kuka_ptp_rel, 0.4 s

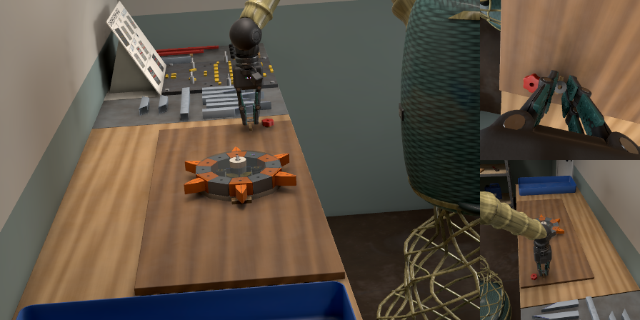R joints 150 35 17 127 -60 -46 -47, 581 -265 55, 1 0 -100, 99 11 1, 19. Torso joints 555. Camera 440 1735 704, 8 -93 -36, -100 -6 -6

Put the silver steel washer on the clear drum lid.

PTP_REL {A1 0.56, A2 -5.36, A3 8.69, A4 -1.09, A5 7.05, A6 -3.19, A7 3.65}
GRIP(13.9)
